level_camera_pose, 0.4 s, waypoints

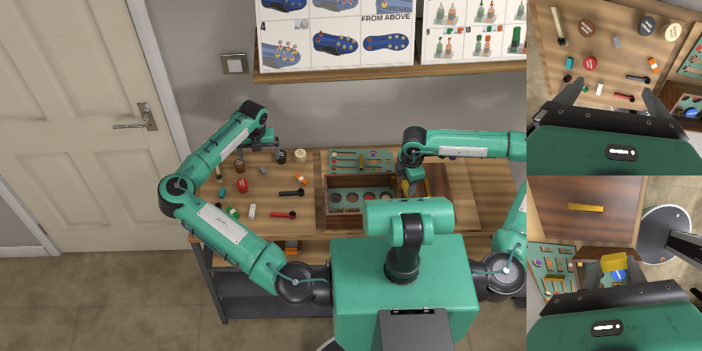R 336 1478 1027, 1 100 -6, 21 -6 -97, 47. L -143 1440 1153, 0 100 0, 100 0 -1, 110. Base. Camera 1637, -7 80 59, 100 9 0
R584870507501600494521494403047 L464860538500600500600500499110 B500500500

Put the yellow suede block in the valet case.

R573872501500600492498492400037
